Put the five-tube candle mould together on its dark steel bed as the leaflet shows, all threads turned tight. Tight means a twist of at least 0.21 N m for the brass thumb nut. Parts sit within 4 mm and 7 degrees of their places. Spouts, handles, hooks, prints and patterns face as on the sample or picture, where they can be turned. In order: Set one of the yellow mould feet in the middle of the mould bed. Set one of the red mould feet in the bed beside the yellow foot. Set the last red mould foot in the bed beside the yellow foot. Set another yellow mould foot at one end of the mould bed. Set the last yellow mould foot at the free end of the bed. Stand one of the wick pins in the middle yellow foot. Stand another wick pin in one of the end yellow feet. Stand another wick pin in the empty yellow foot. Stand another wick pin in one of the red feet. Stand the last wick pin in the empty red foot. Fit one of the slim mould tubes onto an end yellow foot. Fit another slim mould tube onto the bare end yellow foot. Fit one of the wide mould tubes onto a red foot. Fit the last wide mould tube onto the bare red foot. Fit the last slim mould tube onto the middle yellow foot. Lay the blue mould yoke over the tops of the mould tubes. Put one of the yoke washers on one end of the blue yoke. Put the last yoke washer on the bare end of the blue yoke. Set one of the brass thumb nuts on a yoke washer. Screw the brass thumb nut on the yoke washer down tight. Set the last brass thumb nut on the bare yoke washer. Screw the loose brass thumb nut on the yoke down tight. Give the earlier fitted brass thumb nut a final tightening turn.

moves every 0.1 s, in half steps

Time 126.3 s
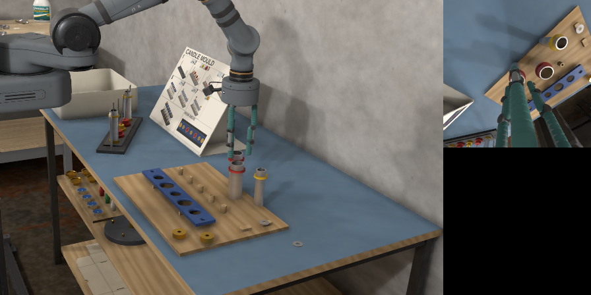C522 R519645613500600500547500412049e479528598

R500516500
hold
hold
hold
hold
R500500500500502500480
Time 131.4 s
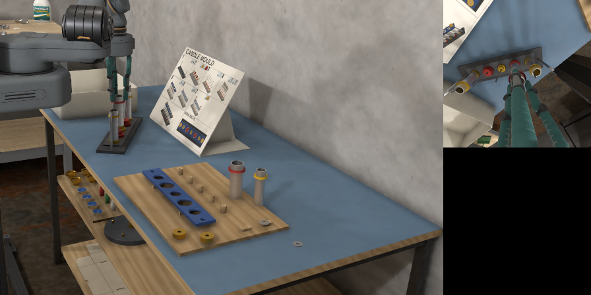C522 R422634695500600500547500412035e423518653

R500536500
R500522500
R500518500
R500516500
R500514500
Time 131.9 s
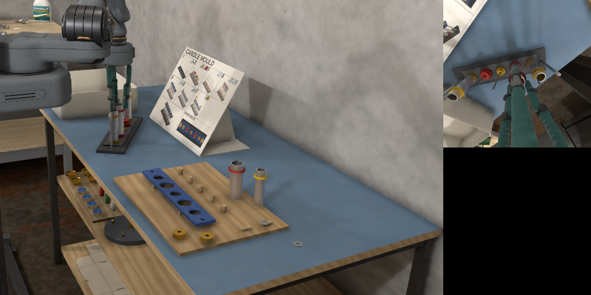C522 R422642695500600500547500412035e423522656

R500508500
hold
hold
hold
hold
R500502500500500500514
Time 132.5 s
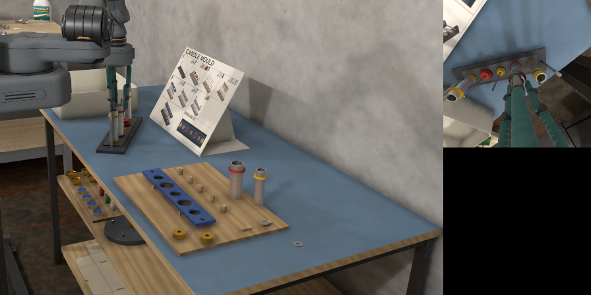C522 R422642695500600500547500412035e423523656

hold
hold
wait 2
R500500500
hold
hold
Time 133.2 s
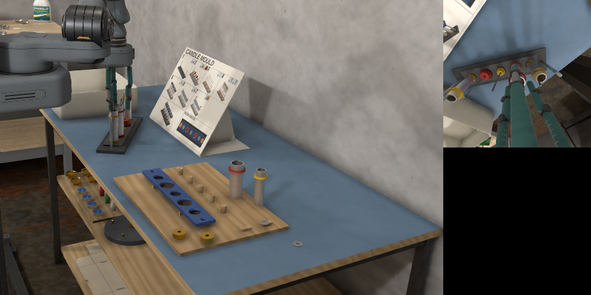C522 R422643695500600500547500412049e423523656

R500492500
R500480500
R500466500
R501452498
R504444493
